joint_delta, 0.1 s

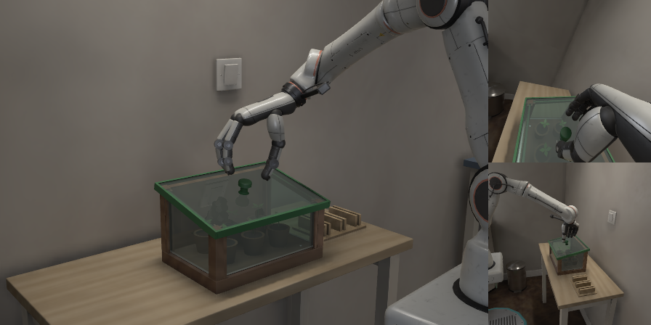R joints 15 22 95 33 76 -113, 646 42 229, -4 26 -97, 59 79 19, 63, tips 21 25 176, 30 109 178, 5 109 178, -18 109 173, -39 112 155. Torso joints 481. Base. Camera -300 971 575, 70 -67 -24, -69 -72 0

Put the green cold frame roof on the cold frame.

R506451517475530515502t500499500i500501500m500501500r500501500l500501500 B500500500
